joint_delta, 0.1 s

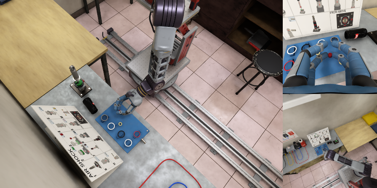R joints -42 75 100 59 -55 84, 684 283 877, 83 -20 -53, -24 -97 0, 7, tips 18 -11 147, 18 12 147, -18 13 147, -18 -13 147. Torso joints 627. Base. Camera 917 601 1907, -34 -27 -90, -70 71 6

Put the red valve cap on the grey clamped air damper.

R513493531447491518501t500500500i500500500m500497499r500502499 B500500500
